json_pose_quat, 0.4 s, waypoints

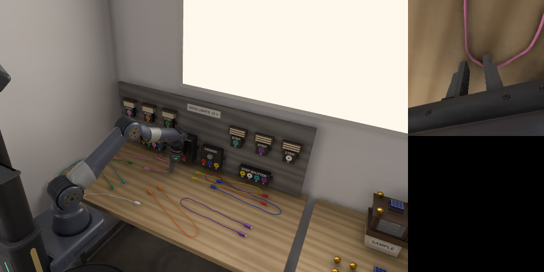R 631 -144 21, -11 17 -98, 82 58 1, 24. Base. Camera -563 -925 1037, 78 38 -49, 46 -89 4
{"arm": {"position": [0.631, -0.144, 0.021], "rotation": [0.088, -0.457, -0.883, -0.049], "gripper": 0.024}, "base": [0.000, 0.000, 0.000]}

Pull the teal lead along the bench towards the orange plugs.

{"arm": {"position": [0.638, -0.154, 0.079]}}
